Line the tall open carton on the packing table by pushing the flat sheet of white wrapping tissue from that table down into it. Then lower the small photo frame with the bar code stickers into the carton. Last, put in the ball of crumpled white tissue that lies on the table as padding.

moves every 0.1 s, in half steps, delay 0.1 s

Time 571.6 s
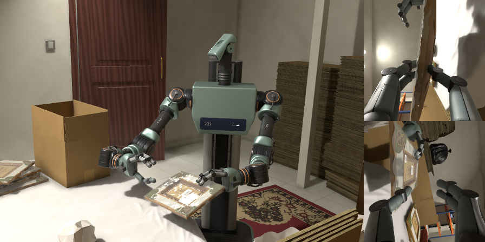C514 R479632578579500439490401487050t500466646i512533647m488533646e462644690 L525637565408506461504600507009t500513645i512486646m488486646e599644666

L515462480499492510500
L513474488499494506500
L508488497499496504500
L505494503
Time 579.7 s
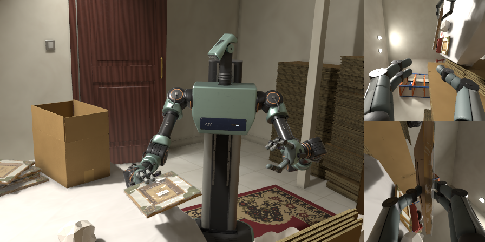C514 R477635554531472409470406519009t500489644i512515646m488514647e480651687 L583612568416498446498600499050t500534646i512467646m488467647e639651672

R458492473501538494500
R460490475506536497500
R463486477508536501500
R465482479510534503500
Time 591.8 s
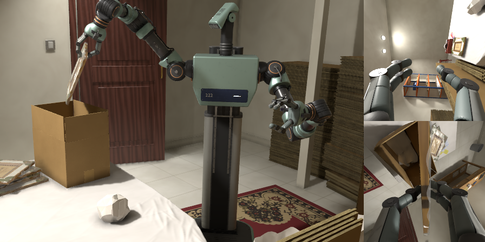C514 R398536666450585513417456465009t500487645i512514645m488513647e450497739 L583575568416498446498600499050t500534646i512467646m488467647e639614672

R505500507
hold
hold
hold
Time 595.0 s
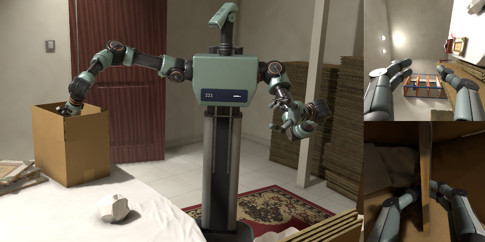C514 R373621680463584539440446559009t500487645i512514645m488513647e425538728 L583575568416498446498600499050t500534646i512467646m488467647e640614672

R498522531496504501500
R498522531
R500514526
R503508524
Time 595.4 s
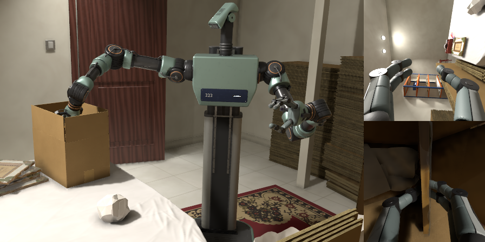C514 R371626682463585538441447561009t500487645i512514645m488513646e424541730 L583575568416498446498600499050t500534646i512467646m488467647e640614672

hold
R509498519500500498500
R507496519
hold
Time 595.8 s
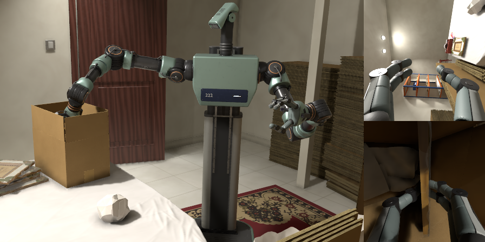C514 R371626683463585538440447561009t500487645i512514645m488513646e424542730 L583575568416498446498600499050t500534646i512467646m488467647e640614672

hold
R508496517500500500500t500513494i500491497m500488495
R508498517498498500500t500501500i500499500m500499500
R510500515t500499500i500501500m500501500
R512504511497500496500t500498500i500503500m500503500
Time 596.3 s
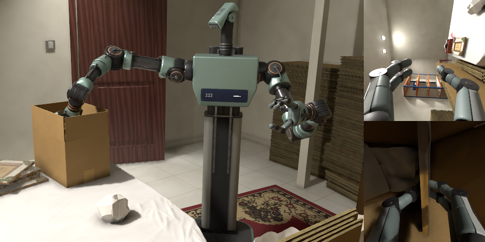C514 R372627682463585537440448561011t500486646i512514646m488514647e423543731 L583575568416498446498600499050t500534646i512467646m488467647e639614672

R516512502495500493500t500497500i500504500m500504500
R521520493491498493500t500501500i500500499m500499500
R527524490491498493500t500492499i500507500m500507500
R529524492493498491500t500482499i500515501m500515500
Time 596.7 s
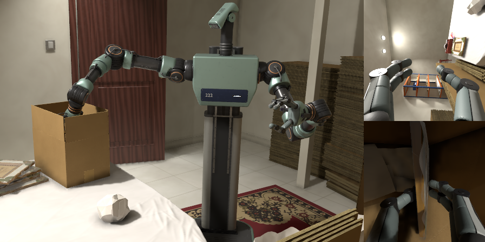C514 R375632678467589531437454563017t500482646i512517645m488516647e424541727 L583575568416498446498600499050t500534646i512467646m488467647e639614672

R527526492493498491500t500471498i500524501m500523500
R524528497491500491500t500464496i500528501m500527500
R522532501491500491500t500461494i500529500m500527500
R521534503493500491500t500469494i500518500
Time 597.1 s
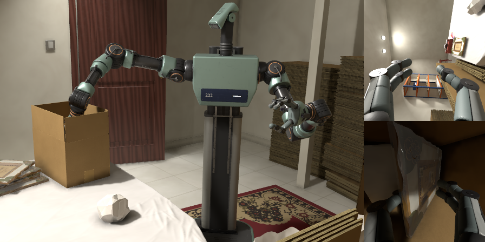C514 R379638674472592526434462564074t500450644i512542647m488540647e426540722 L583575568416498446498600499050t500534646i512467646m488467647e639614672

R517534506493502491500t500480495m500511499
R513534508493504491500t500492498
R513534508490504489500t500510504
R515530504488504489500t500516507
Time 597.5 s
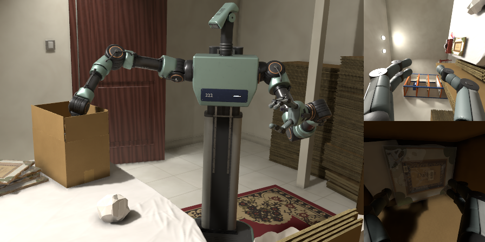C514 R381648672480596520432472568111t500427640i512556647m488555647e426541718 L583575568416498446498600499050t500534646i512467646m488467647e639614672

R520522499489504491500t500516506
R522514497491502491500
R522506497493502493500t500505501
R520498499495500495500t500502500
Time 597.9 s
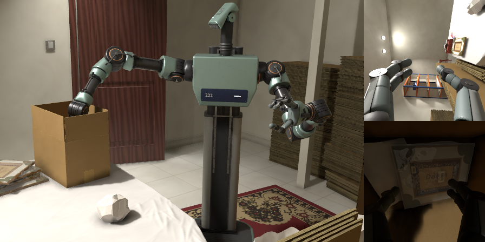C514 R384653668486598513432481571096t500442646i512556647m488556647e427543715 L583575568416498446498600499050t500534646i512467646m488467647e640614672

hold
hold
hold
R508478517502500502500t500503500i500497500m500496500
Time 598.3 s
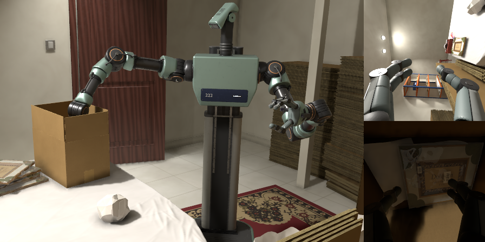C514 R385653667488598512431483571095t500443645i512556647m488556647e427542715 L583575568416498446498600499050t500534646i512467646m488467647e640614672

R511456519504500501500t500504500i500496500m500495500
R511432521506498501500t500504500
R509414521508498503500t500501500i500499500
R509404521509498507500t500510500i500493500m500492500
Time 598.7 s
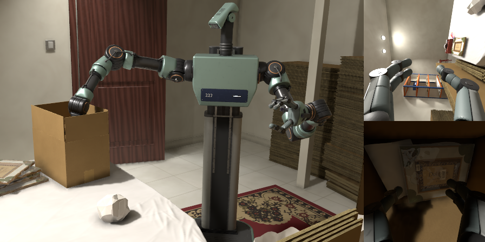C514 R385643668486598515431480569088t500447645i512552647m488551646e425540724 L583575568416498446498600499050t500534646i512467646m488467647e640614672

R507400519509500507500t500501500i500499500m500497500
R504396518507502507500t500511500i500490500m500491500
R506396515505502505500t500497500i500501500m500504500
R508400513501502504500m500504500
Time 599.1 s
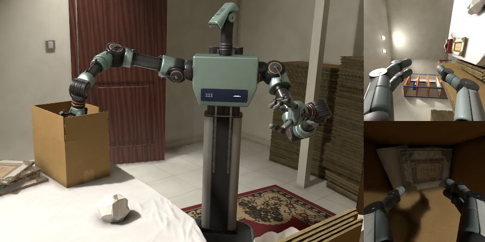C514 R385618668479596519432472568074t500454646i512546647m488545647e424538732 L583575568416498446498600499050t500534646i512467646m488467647e639614672

R508400511499502504500t500494500
R510400511496502503500
R511400509494502503500
R515400508492500503500
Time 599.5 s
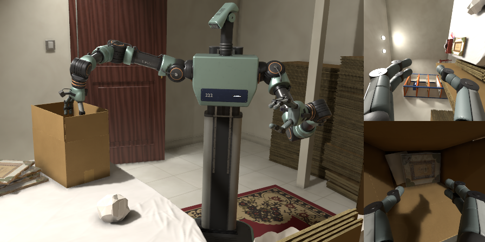C514 R385596666477596516434473570084t500449646i512550647m488550647e426532736 L583575568416498446498600499050t500534646i512467646m488467647e639614672

R517410508490498503500
R514446510494498501500
hold
hold
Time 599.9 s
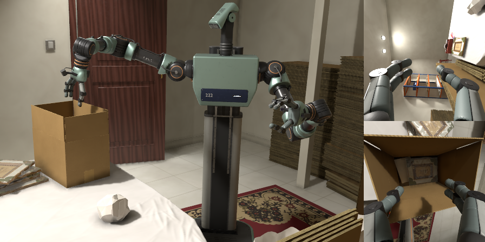C514 R387582666475596511433475570084t500448646i512550647m488550647e427528739 L584575568416498446498600499050t500534646i512467646m488467647e639614672

hold
R506502513
hold
R514482510498496502500t500493500i500508500m500508500
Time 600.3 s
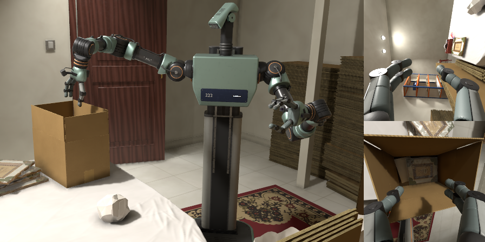C514 R387583666475596511433475570084t500448646i512550647m488550647e427528739 L583575568416498446498600499050t500534646i512467646m488467647e639614672

R525450505493488509500t500487500i500517500m500516500
R536434501492482515500t500480501i500523500m500519501
R544440496490476517500i500517499
R546458494493474519500m500510499
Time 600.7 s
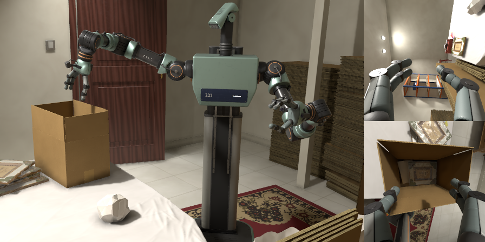C514 R391572664466594503429472564119t500432647i512570647m488567647e429525744 L583575568416498446498600499050t500534646i512467646m488467647e639614672

R547470490493474523500t500494498m500505499
R549480487493474523500t500497499
R551484489493472521500
R555488490493470521500
